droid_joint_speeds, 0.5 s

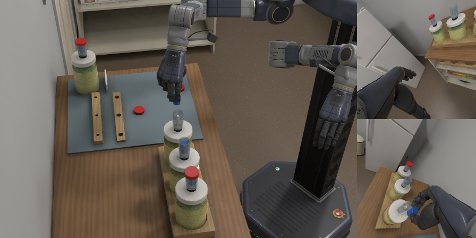R joints 29 96 -65 65 84 -78 1, 629 -121 1148, -1 0 -100, 83 56 -1, 14, tips 15 30 124, 23 59 125, 6 59 125, -10 43 56, -22 42 51. L joints -59 81 56 137 -78 -98 -50, 355 238 1083, 0 0 -100, -94 -34 0, 96, tips 15 12 123, 21 -106 124, 4 -106 125, -13 -107 122, -28 -104 102. Torso joints 589. Base. Camera 1417 803 2158, -48 -56 -67, -76 65 0

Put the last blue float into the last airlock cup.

[-0.12, -0.01, -0.03, -0.11, -0.05, 0.04, 0.01, 0.99, 0.000, 0.000, 0.000, 0.000, 0.000, 0.000, 0.000, 0.000, 0.000, 0.000, 0.000, 0.000, 0.000, 0.000, 0.000, 0.00, 0.00, 0.00, 0.00, 0.00, 0.00, 0.00, 0.00, 0.000, 0.000, 0.000, 0.000, 0.000, 0.000, 0.000, 0.000, 0.000, 0.000, 0.000, 0.000, 0.000, 0.000, 0.000, 0.000, 0.000, 0.000, 0.000]
